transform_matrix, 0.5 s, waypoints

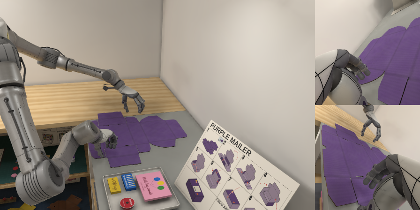R 435 -153 42, 17 13 -98, 80 56 22, 45, tips 14 20 134, 25 81 135, 7 81 135, -11 82 131. L 730 141 44, 13 -18 -98, -56 80 -22, 70, tips 12 -8 134, 25 -94 135, 6 -94 135, -11 -94 131. Base. Camera 4 -1250 817, 49 76 -43, 85 -52 3
right matrix: -0.573 0.801 0.174 0.435 0.819 0.559 0.129 -0.153 0.006 0.217 -0.976 0.042; gripper: 0.045; thumb: 0.014 0.020 0.134; index: 0.025 0.081 0.135; middle: 0.007 0.081 0.135; ring: -0.011 0.082 0.131
left matrix: -0.816 -0.564 0.125 0.730 -0.578 0.796 -0.181 0.141 0.002 -0.221 -0.975 0.044; gripper: 0.070; thumb: 0.012 -0.008 0.134; index: 0.025 -0.094 0.135; middle: 0.006 -0.094 0.135; ring: -0.011 -0.094 0.131
base: 0.000 0.000 0.000

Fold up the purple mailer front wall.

right matrix: -0.573 0.796 0.196 0.434 0.819 0.557 0.137 -0.153 0.000 0.239 -0.971 0.017; thumb: 0.013 0.020 0.134; index: 0.025 0.080 0.135; middle: 0.006 0.081 0.135
left matrix: -0.818 -0.558 0.137 0.730 -0.575 0.794 -0.196 0.141 0.001 -0.240 -0.971 0.021; thumb: 0.011 -0.008 0.134; index: 0.025 -0.094 0.136; ring: -0.011 -0.095 0.131
